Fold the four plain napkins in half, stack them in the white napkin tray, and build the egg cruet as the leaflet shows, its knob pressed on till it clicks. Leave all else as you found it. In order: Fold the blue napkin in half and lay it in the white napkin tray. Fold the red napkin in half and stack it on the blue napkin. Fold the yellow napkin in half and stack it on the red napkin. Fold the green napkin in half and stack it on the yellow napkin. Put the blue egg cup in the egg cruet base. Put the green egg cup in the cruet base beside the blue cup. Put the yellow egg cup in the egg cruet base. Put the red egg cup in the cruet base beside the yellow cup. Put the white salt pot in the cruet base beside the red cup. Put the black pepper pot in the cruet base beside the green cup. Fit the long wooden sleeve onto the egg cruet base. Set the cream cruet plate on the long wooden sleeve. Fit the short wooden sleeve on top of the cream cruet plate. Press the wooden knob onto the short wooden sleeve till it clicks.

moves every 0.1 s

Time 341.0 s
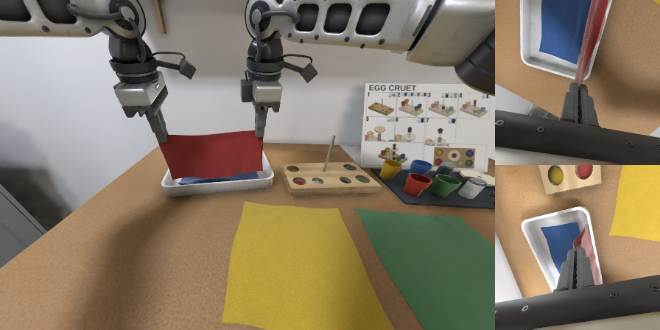C532 R507538350498598521512522403002e568495298 L450538343497598521512522403002e408492273 E493531

R499501533507499501500 L499501532507499501500
R497502533508500501500 L497503533507499501500
R497503533507500501500 L496503532507500501500
R496504532507500501500 L496504531507500501500
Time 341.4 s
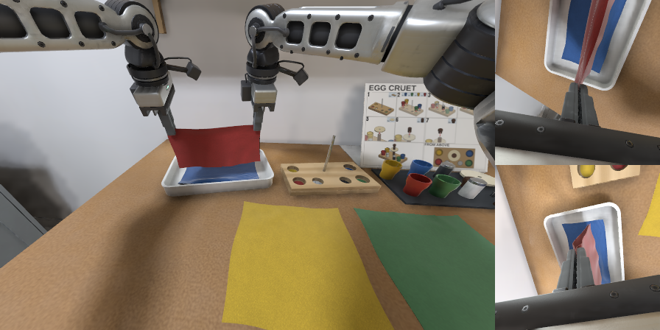C532 R506539364496595531512531406002e563498301 L449539357496595531513531406002e413495278 E493531

R496505530507500501500 L496505530507500501500
R496506529507500501500 L496506529507500501500
R496507528506500501500 L496507528507500501500
R496508527506500501500 L496508527506500501500
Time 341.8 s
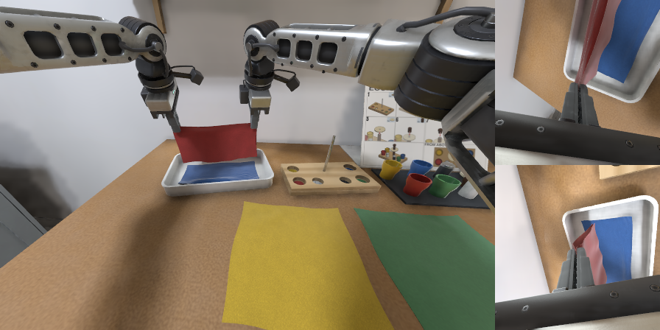C532 R504541375495592538511539409002e557502303 L448541368495592539512539409002e417499283 E493531

R497508525507500500500 L497508525506500501500
R497507524506500500500 L497507524506500501500
R497507522505500501500 L497507522506500500500
R498507520505500501500 L497507520505500500500
